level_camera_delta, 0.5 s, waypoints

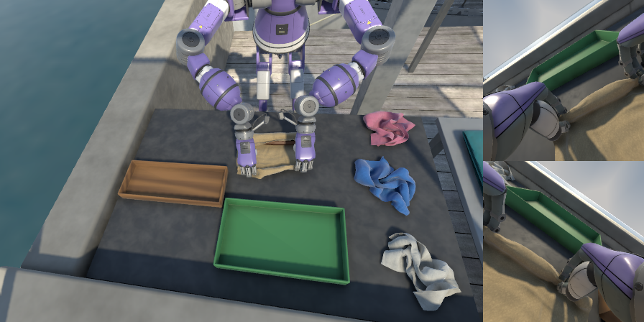R -44 831 470, 5 99 -9, -3 -9 -100, 0, tips 15 43 122, 20 57 125, 4 54 124, -12 51 121. L 123 822 473, -5 99 -9, -1 9 100, 0, tips 16 -44 122, 22 -56 125, 4 -54 124, -13 -51 122. Base. Camera 1647, -9 85 52, 99 11 0

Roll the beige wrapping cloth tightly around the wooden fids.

R501468508501500500500t502515494i499487495m500497499r500501501 L500482507501500500500t502484493i498513495m501502499r500499500 B501500500
